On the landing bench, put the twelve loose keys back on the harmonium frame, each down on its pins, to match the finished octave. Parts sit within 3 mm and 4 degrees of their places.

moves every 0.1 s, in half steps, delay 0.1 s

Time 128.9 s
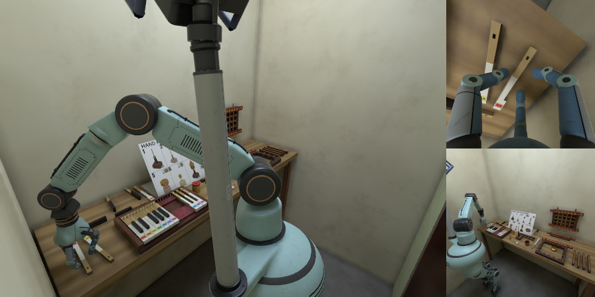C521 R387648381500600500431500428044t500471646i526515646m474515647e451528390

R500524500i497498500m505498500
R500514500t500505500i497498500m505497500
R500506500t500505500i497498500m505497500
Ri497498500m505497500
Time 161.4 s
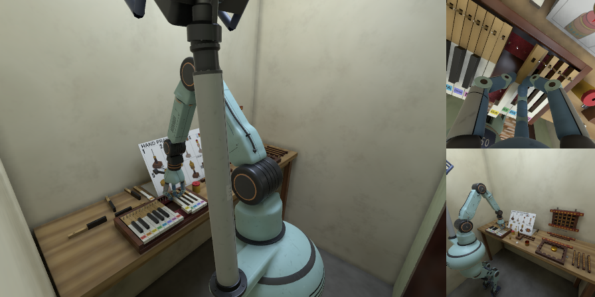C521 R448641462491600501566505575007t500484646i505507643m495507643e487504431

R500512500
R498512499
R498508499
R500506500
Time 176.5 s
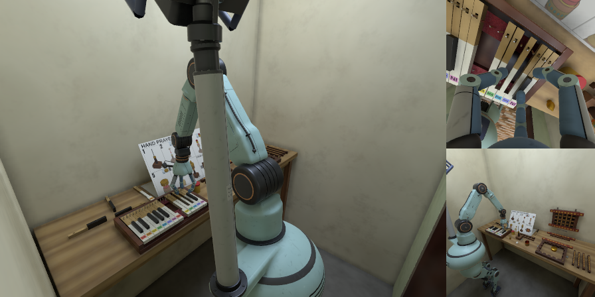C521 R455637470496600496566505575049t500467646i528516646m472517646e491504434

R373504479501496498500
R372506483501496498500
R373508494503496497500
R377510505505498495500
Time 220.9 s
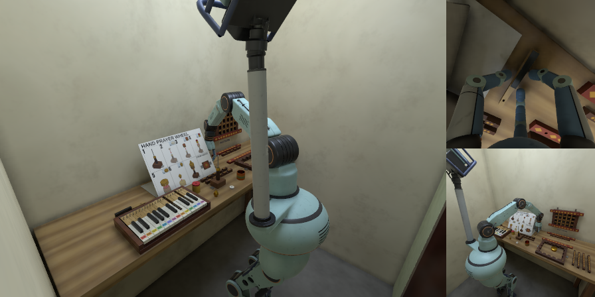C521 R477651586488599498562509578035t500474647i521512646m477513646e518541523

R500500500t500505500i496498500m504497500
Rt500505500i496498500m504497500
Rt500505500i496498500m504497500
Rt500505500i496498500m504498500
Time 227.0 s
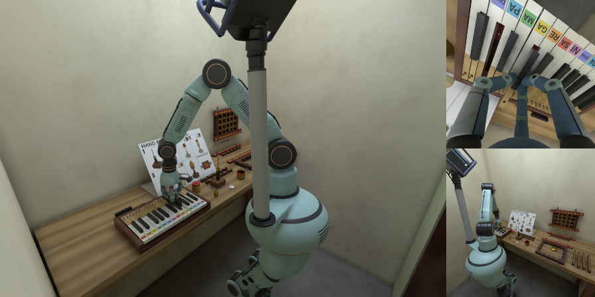C521 R449638453499600506431503428005t500485646i506506643m496506644e500505455

R501502496
hold
hold
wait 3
R501502498500502500500
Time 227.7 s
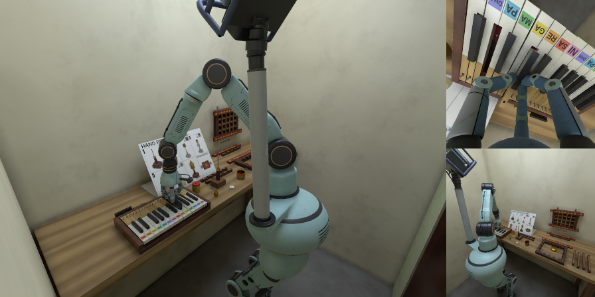C521 R449638453498600505431502428005t500485646i506506643m496506644e500505455

hold
R501502498
R500504500
R500508500
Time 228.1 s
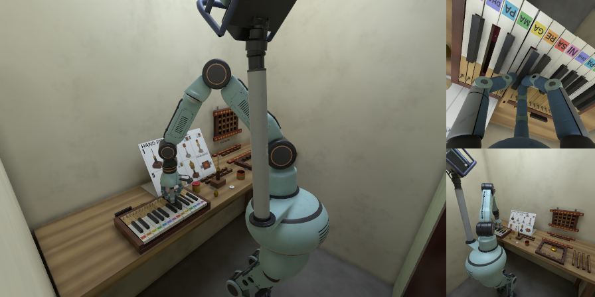C521 R449639452498600505430502428005t500485646i506506643m496506644e500505455

R500510500
R500510500
R500510500
R500506500
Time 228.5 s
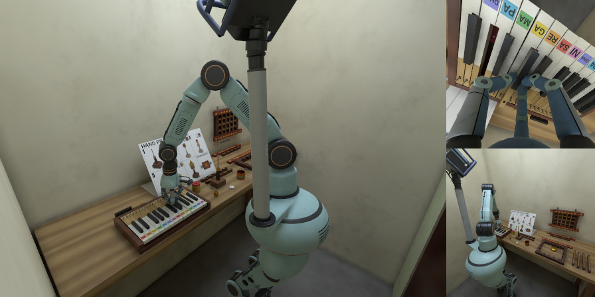C521 R449641452498600505430502428005t500485646i506506643m496506644e499507455

hold
R500500500
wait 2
Rt500513493i487491491m513490490
Rt500501500i499500500m501500500
R500498500t500498500i502501500m498501500
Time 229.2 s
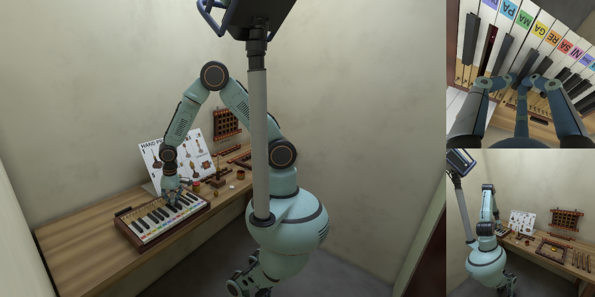C521 R449641452498600505430502428005t500485646i506506643m496506644e498507455

Rt500496500i503502500m497502500
R500498500t500490500i510505501m488506501
R500498500t500481499i517508502m481508501
R500494500t500487500i517507502m482507501
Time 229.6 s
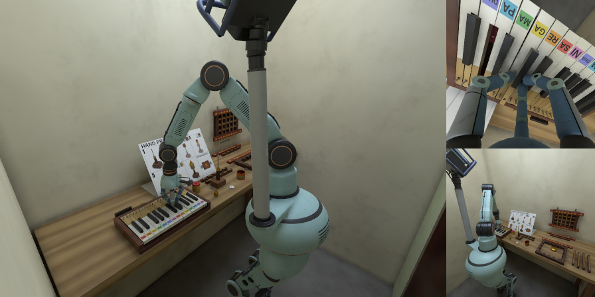C521 R449641452498600505430502428015t500479646i510509644m491509645e499507455

R500490500t500494500i512505502m487505501
R500486500i509504502m493502501
R500484500i505502501
R500486500i502501500
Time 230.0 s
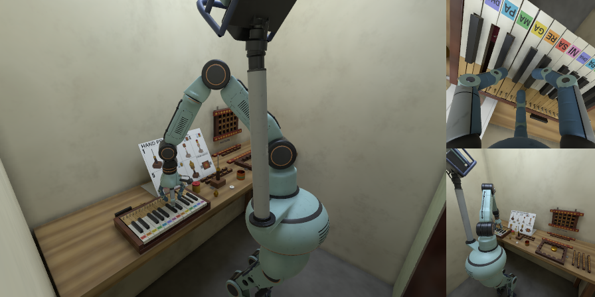C521 R449639452498600505430502428047t500467646i527516646m473516646e500506455

R500488500
hold
hold
hold
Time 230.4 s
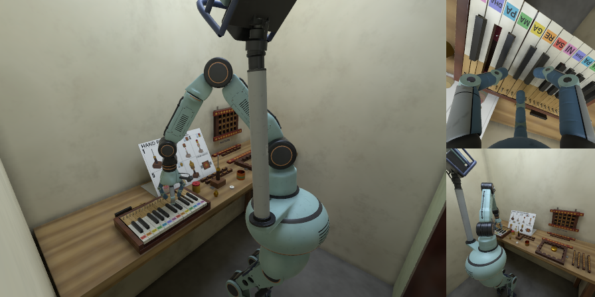C521 R449636452498600505430502428049t500467646i528517647m472516647e502504455

R498490501500502500500
R493480502500506500500
R474476504500520500500
R451480504501536502500
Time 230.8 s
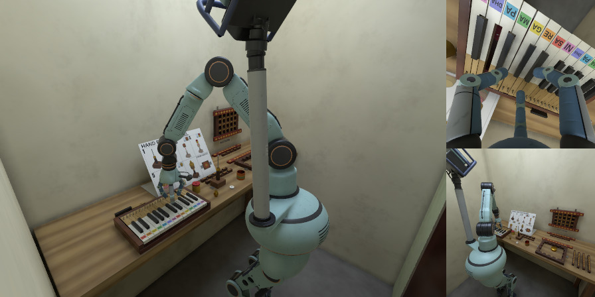C521 R448634452498600505429502430049t500467646i528517647m472516647e503503455

R433488503501550502500
R419496500499560502500
R411502499499566504500
R414506498499566504500
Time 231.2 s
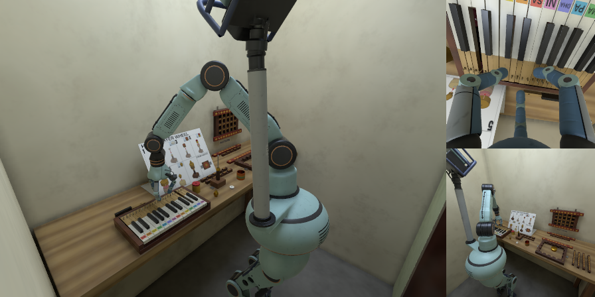C521 R435631453499600505409501460049t500467646i528517647m472516647e497508454

R414508496499566504500
R412512496499566504500
R412514496497566503500
R415516494497564503500
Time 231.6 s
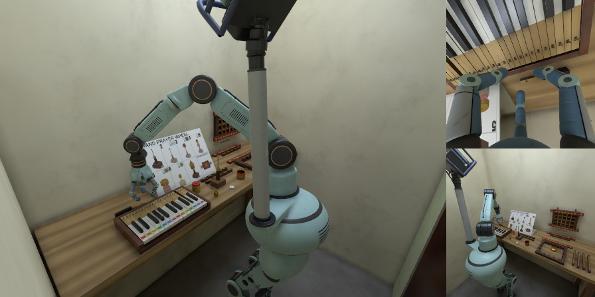C521 R418632452500600504400500503049t500467646i528517647m472516647e486520453

R417518493497560503500
R425522493497554503500
R437526494498544501500
R452528494499534502500
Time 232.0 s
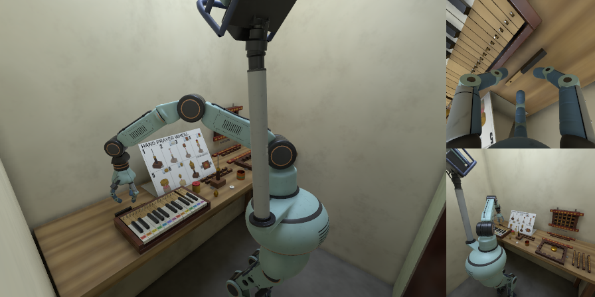C521 R398637450500600501415500552049t500467646i528517647m472516647e476537452

R474528497499520502500
R490524499
R498514499499502502500
hold
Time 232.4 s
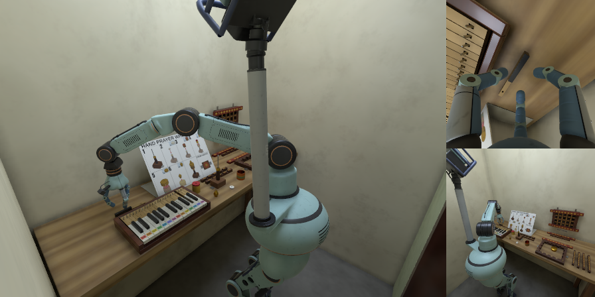C521 R391643449501600500425501566049t500467646i528517647m472516647e472549452

R500498500
hold
hold
hold
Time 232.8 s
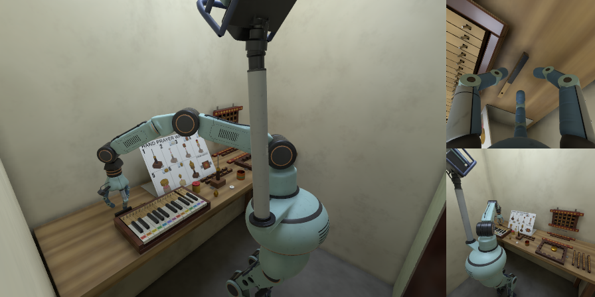C521 R391643449500600500425500566049t500467646i528517647m472516647e472549452

R501514498t500504500i496497500m504498500
R501526496
R501532496t500504500i496497500m504498500
R501530498t500504500i496498500m504497500
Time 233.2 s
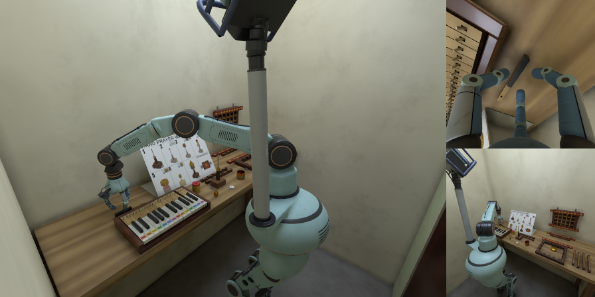C521 R391646449500600500425500566042t500471646i525515647m475515647e471550451

R502524501500502500500t500504500i496498500m504497500
R500514500t500504500i496498500m504498500
R500508500t500504500i496498500m504498500
Rt500504500i496498500m504498500
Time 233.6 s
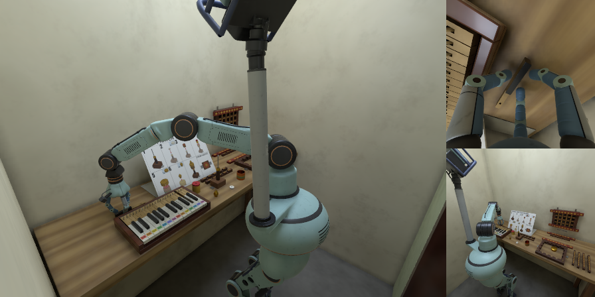C521 R391651449500600500426500567034t500475646i522513647m479512647e470553451

Rt500504500i496498500m504498500
Rt500504500i496497500m504497500
Rt500504500i496497500m504497500
Rt500504500i496497500m504497500
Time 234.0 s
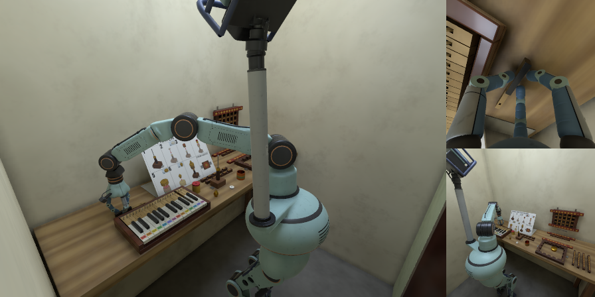C521 R391651449500600500426500567023t500480646i517510647m484509647e470553451

Rt500504500i495498500m505498500
Rt500502500i495498500m505498500
Rt500499500i495497500m501500500
Ri495496500
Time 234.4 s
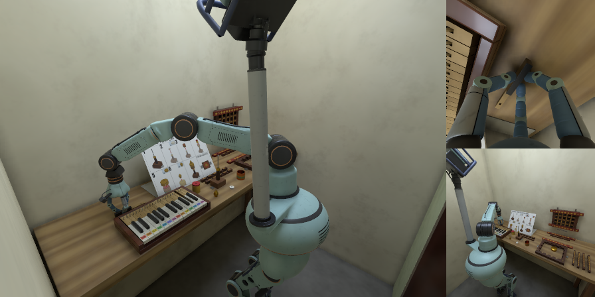C521 R391651449500600500426500567015t500483647i512508647m488508647e470553451

R500498500i495496500
R500494500t500507497i494496496m507495496
R500486500t500517492i483490487m520488488
R500480500t500526486i475484478m529483478
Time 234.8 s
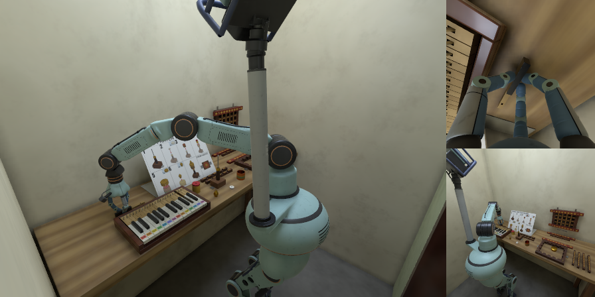C521 R391650449500600500426500567009t500482646i507506646m490506646e470553451

R500478500t500527484i476483477m525483478
R500480500t500525485i475483477m526483478
R500488500
hold
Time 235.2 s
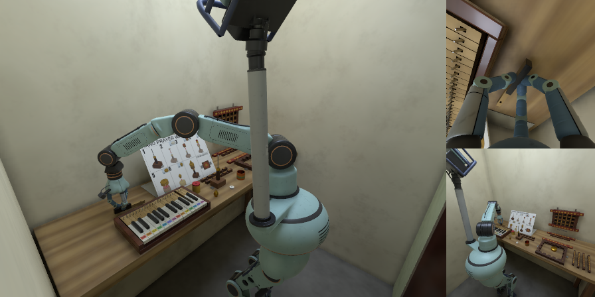C521 R391646449500600500426500567004t500484646i505505645m495506644e471550451

hold
R500486500
R504472499502498501500
R522458502504492499500
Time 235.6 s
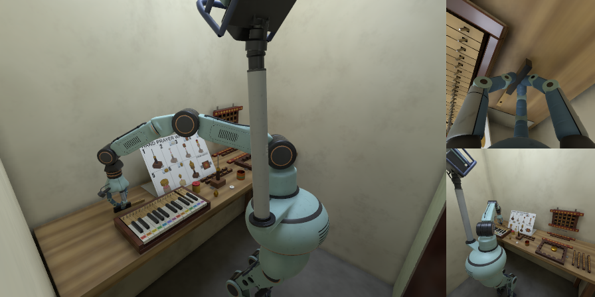C521 R391644449500600500425500567004t500484646i505505645m495506644e471549451

R542448505506484500500
R565450505508476500500
R586460504510466501500
R598468505510458501500
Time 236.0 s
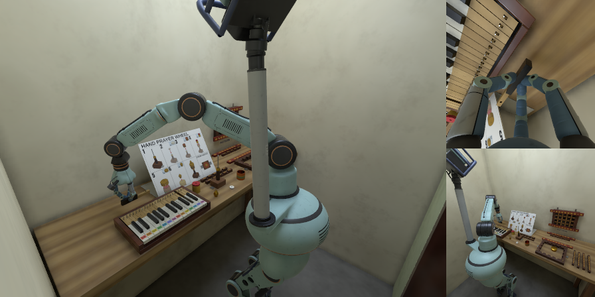C521 R402634450499600506416496555004t500484646i505505645m495505644e478533451

R602472506511454499500
R608476508511450497500
R608480508511446497500
R608482514511440497500
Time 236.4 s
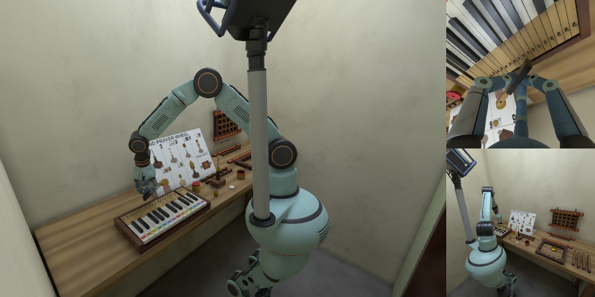C521 R422629451495599512404492526004t500484646i505505645m495505644e492513451

R606486520514434495500
R600490528514430493500
R592496535513430491500
R587506539512426487500
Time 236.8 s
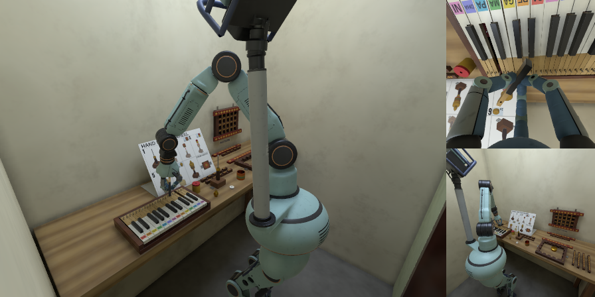C521 R447625457488597519405494470004t500484646i505505645m495505644e508499453

R577520537510430486500
R561542520501444488500
R541556500494462490500
R521550491494480492500
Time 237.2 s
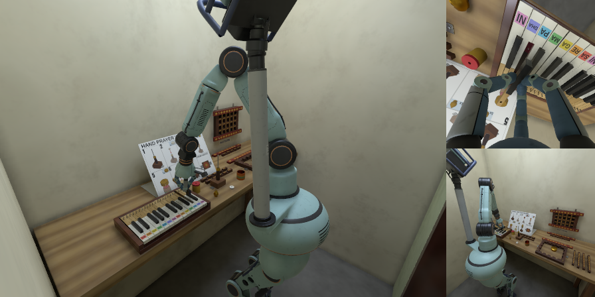C521 R462632463487598517429503430004t500484646i505505645m495505644e515495456

R507532489495494495500
R502516492
R501504498
hold
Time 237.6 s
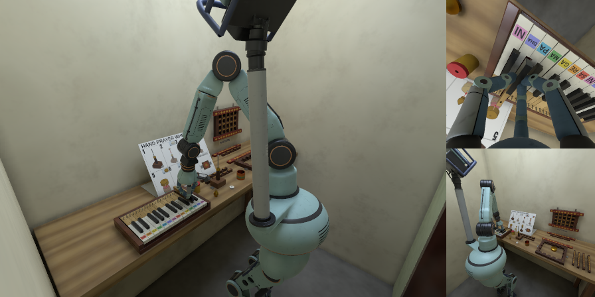C521 R464638461489598514433503426004t500484646i505505645m495505644e509499457

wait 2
R500502500499500504500
R500504500498500506500
R499506502
R499508502
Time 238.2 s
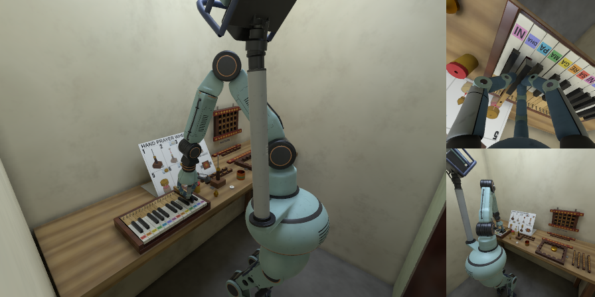C521 R464638461488598514433502426004t500484646i505505645m495505644e509499457

R500508500
R500508500
R500508500
R498508499
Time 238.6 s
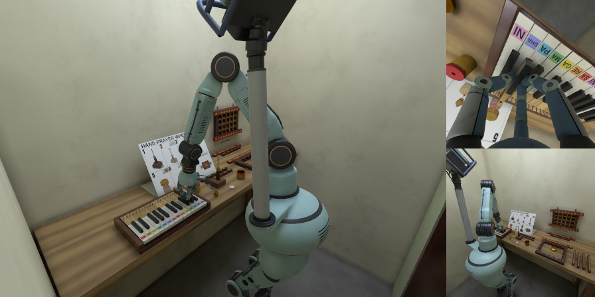C521 R464640461487598513433501426004t500484646i505505645m495505644e508500457

hold
R500502500
hold
hold
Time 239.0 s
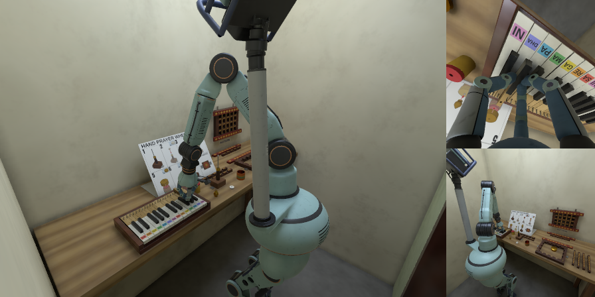C521 R464641461487598513433501426004t500484646i505505645m495505644e507501457

hold
Rt500491499
Rt500492497
Rt500492497m525485478
R503502503t500492496i474488478
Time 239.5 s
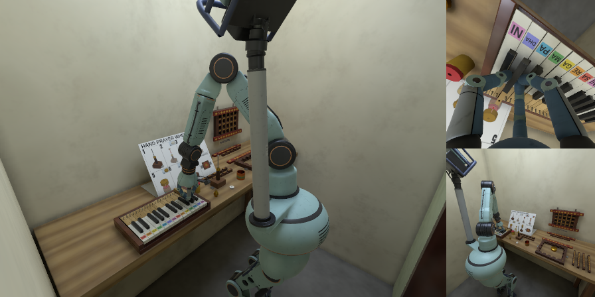C521 R463641461486598513433501426008t500474645i505499643m495499643e507501457

Rt500493497
Rt500496500
Rt500502503
Rt500504504
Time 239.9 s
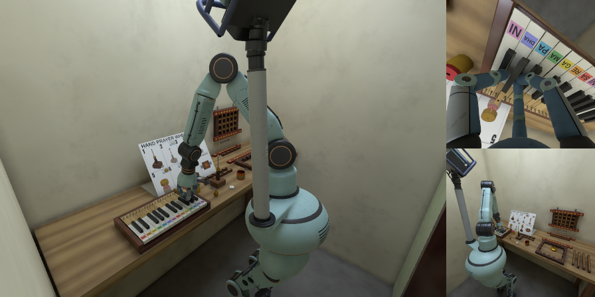C521 R463641461486598513433500426011t500469642i505498643m495498642e507501457

R507502506
Rt500501502
hold
hold
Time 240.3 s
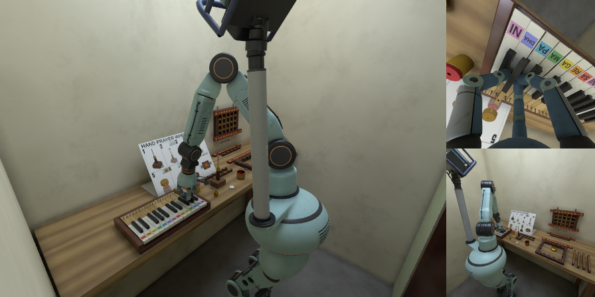C521 R463641461486598513433501426009t500473645i505498643m495498642e507501457

R507500506t500501501i490498492m509499493
R507496506t500494502i525517504m474518505
R505492505t500493501i526517504m474517504
R503488503t500490501i523515504m477515504
R502484501t500493501i511508501
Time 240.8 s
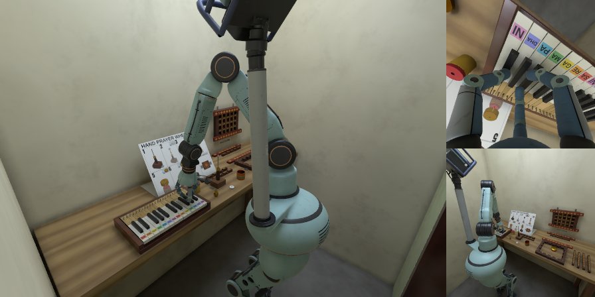C521 R464640461487598513433501426039t500469647i523511646m476511646e508500457

R500484500t500499500i505505500m497503500
R500488500t500502499i501502500
R500490500
Rt500501500m501501500
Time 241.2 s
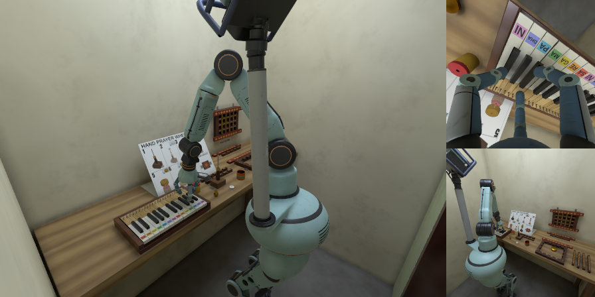C521 R464637461487598513433501426052t500466646i530517646m470516646e511498457

Ri499500500
hold
hold
R495496495497502503500t500494500i505503500m495503500
R491490487492508508500t500482500i516509500m484509500
